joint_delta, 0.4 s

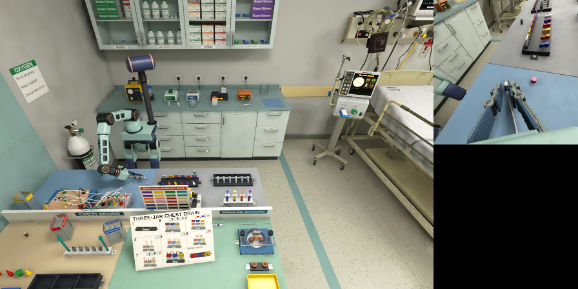R joints 6 61 7 81 36 73 35, 491 168 883, -41 65 -64, 85 53 0, 18. Torso joints 400. Base. Camera 1673 772 2056, -81 -1 -59, -1 100 0

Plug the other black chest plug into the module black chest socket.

R500518500492500491494500
